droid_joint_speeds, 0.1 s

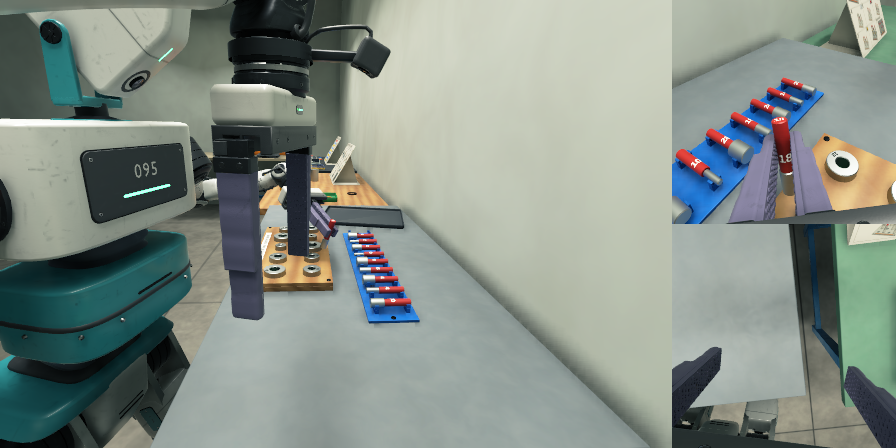R joints 120 37 -91 98 116 -104 64, 420 -160 226, 0 0 -100, 0 -100 0, 128. L joints 127 133 -120 128 -64 57 -41, 366 349 103, 67 -60 -43, -60 -78 16, 14. Torso joints 333. Base. Camera 534 -454 367, -18 94 -29, 98 19 2

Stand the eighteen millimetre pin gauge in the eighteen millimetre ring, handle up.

[0.00, 0.01, 0.00, 0.01, 0.00, 0.00, 0.00, 0.00, -0.10, 0.25, -0.37, 0.18, 0.49, -0.32, -1.06, 0.95, 0.002, 0.000, 0.000, 0.00]
